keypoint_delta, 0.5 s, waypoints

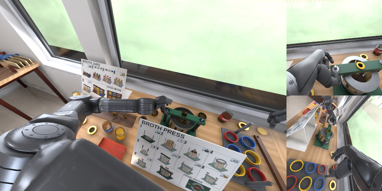R 552 395 178, 0 100 0, -77 0 64, 31, tips 15 23 124, 23 69 125, 7 70 125, -10 40 66, -21 39 59. L 147 518 354, 55 83 -6, -18 5 -98, 19, tips 18 -23 107, 17 -69 108, 6 -44 67, -10 -42 59, -22 -40 54. Base. Head 27 48. Camera 687, 0 75 67, 100 0 0

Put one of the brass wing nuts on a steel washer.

R501501500496499503503499498t500500500i500500500l501500500 L567438493369540509371543518t500501500i500498500m500500507r500501506l501501506 B500500500
